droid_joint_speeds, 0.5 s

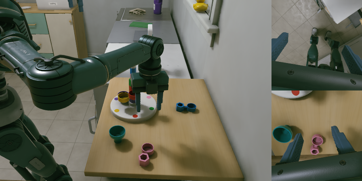R joints 103 89 -105 103 -92 89 -47, 368 -494 122, -1 -3 -100, 87 -49 0, 58. L joints 123 41 -102 96 -65 97 -125, 446 185 311, 0 0 -100, 0 -100 0, 110. Torso joints 477. Base. Camera -20 -937 573, 50 67 -55, 80 -60 0

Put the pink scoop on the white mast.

[-0.23, 0.18, -0.13, -0.15, -0.14, -0.22, 0.50, 0.47, 0.00, 0.00, 0.00, 0.00, 0.00, 0.00, 0.00, 0.00, 0.000, 0.000, 0.000, 0.000]
